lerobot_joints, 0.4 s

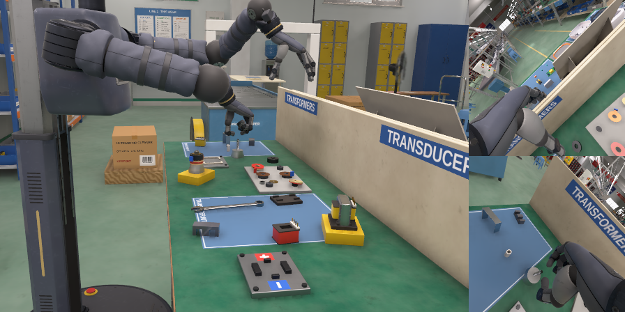R joints 76 -3 -92 91 42 -73 68, 460 194 73, 0 0 -100, 84 54 0, 13, tips 17 25 106, 18 63 108, 6 43 74, -10 41 66, -21 39 60. L joints 86 25 -62 92 53 -97 55, 617 89 283, 0 0 -100, -100 0 0, 96, tips 15 12 123, 21 -106 124, 4 -106 125, -13 -107 122, -28 -104 102. Torso joints 659. Base. Camera 464 -1218 358, -1 97 -24, 100 2 2
{"right_j1.pos": 75.8, "right_j2.pos": -3.4, "right_j3.pos": -92.3, "right_j4.pos": 91.3, "right_j5.pos": 41.8, "right_j6.pos": -72.9, "right_j7.pos": 68.1, "right_grip.pos": 13, "right_thumb_x.pos": 17.0, "right_thumb_y.pos": 25.4, "right_thumb_z.pos": 106.2, "right_index_x.pos": 17.7, "right_index_y.pos": 63.2, "right_index_z.pos": 107.9, "right_middle_x.pos": 6.1, "right_middle_y.pos": 43.3, "right_middle_z.pos": 74.0, "right_ring_x.pos": -9.6, "right_ring_y.pos": 40.5, "right_ring_z.pos": 66.0, "right_little_x.pos": -20.9, "right_little_y.pos": 39.4, "right_little_z.pos": 59.8, "left_j1.pos": 85.6, "left_j2.pos": 25.1, "left_j3.pos": -62.5, "left_j4.pos": 92.0, "left_j5.pos": 53.2, "left_j6.pos": -96.8, "left_j7.pos": 55.4, "left_grip.pos": 100, "left_thumb_x.pos": 15.1, "left_thumb_y.pos": 12.0, "left_thumb_z.pos": 123.1, "left_index_x.pos": 21.1, "left_index_y.pos": -105.7, "left_index_z.pos": 124.2, "left_middle_x.pos": 4.0, "left_middle_y.pos": -106.2, "left_middle_z.pos": 125.3, "left_ring_x.pos": -12.5, "left_ring_y.pos": -106.9, "left_ring_z.pos": 121.5, "left_little_x.pos": -28.1, "left_little_y.pos": -104.4, "left_little_z.pos": 102.2, "t1.pos": 659.4, "forward.pos": 0.0, "left.pos": 0.0, "turn_left.pos": 0.0}

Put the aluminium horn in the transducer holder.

{"right_j1.pos": 74.6, "right_j2.pos": -3.9, "right_j3.pos": -93.1, "right_j4.pos": 89.9, "right_j5.pos": 40.6, "right_j6.pos": -71.7, "right_j7.pos": 68.0, "right_grip.pos": 8, "right_thumb_x.pos": 17.7, "right_thumb_y.pos": 29.4, "right_thumb_z.pos": 106.2, "right_index_x.pos": 16.7, "right_index_y.pos": 64.1, "right_index_z.pos": 107.9, "right_middle_x.pos": 6.1, "right_middle_y.pos": 43.3, "right_middle_z.pos": 75.0, "right_ring_x.pos": -9.7, "right_ring_y.pos": 39.7, "right_ring_z.pos": 66.1, "right_little_x.pos": -20.9, "right_little_y.pos": 38.4, "right_little_z.pos": 59.9, "left_j1.pos": 85.6, "left_j2.pos": 25.1, "left_j3.pos": -62.5, "left_j4.pos": 92.0, "left_j5.pos": 53.2, "left_j6.pos": -96.8, "left_j7.pos": 55.4, "left_grip.pos": 100, "left_thumb_x.pos": 15.1, "left_thumb_y.pos": 12.0, "left_thumb_z.pos": 123.1, "left_index_x.pos": 21.1, "left_index_y.pos": -105.7, "left_index_z.pos": 124.2, "left_middle_x.pos": 4.0, "left_middle_y.pos": -106.2, "left_middle_z.pos": 125.3, "left_ring_x.pos": -12.5, "left_ring_y.pos": -106.9, "left_ring_z.pos": 121.5, "left_little_x.pos": -28.1, "left_little_y.pos": -104.4, "left_little_z.pos": 102.2, "t1.pos": 659.4, "forward.pos": -0.1, "left.pos": 0.0, "turn_left.pos": 0.0}
